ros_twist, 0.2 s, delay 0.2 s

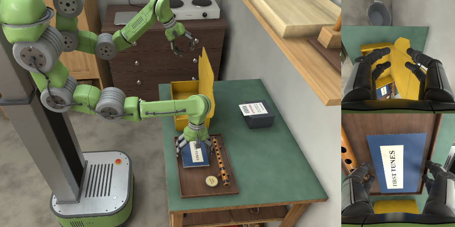R 562 -223 30, 0 0 -100, -100 -1 0, 118, tips 18 -67 147, 18 67 147, -18 67 147, -18 -67 147. L 571 234 248, 50 1 -86, 86 1 50, 34, tips 18 25 147, 18 -25 147, -18 -25 147, -18 25 146. Base. Camera 422 -909 894, 4 73 -68, 100 -6 0

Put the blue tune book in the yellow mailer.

right_twist: {linear: {x: 0.000, y: 0.000, z: 0.000}, angular: {x: 0.00, y: 0.00, z: 0.00}}
right_gripper: {position: 0.116}
right_thumb: {thumb_x: 0.000, thumb_y: 0.006, thumb_z: 0.001}
right_index: {index_x: 0.000, index_y: -0.006, index_z: 0.000}
right_middle: {middle_x: 0.000, middle_y: -0.005, middle_z: 0.000}
right_ring: {ring_x: 0.000, ring_y: 0.006, ring_z: -0.001}
left_twist: {linear: {x: 0.000, y: 0.000, z: 0.000}, angular: {x: 0.00, y: 0.00, z: 0.00}}
left_gripper: {position: 0.035}
left_thumb: {thumb_x: 0.000, thumb_y: 0.000, thumb_z: 0.000}
left_index: {index_x: 0.000, index_y: 0.000, index_z: 0.000}
left_middle: {middle_x: 0.000, middle_y: 0.000, middle_z: 0.000}
left_ring: {ring_x: 0.000, ring_y: 0.000, ring_z: 0.000}
cmd_vel: {linear: {x: 0.000, y: 0.000}, angular: {z: 0.00}}
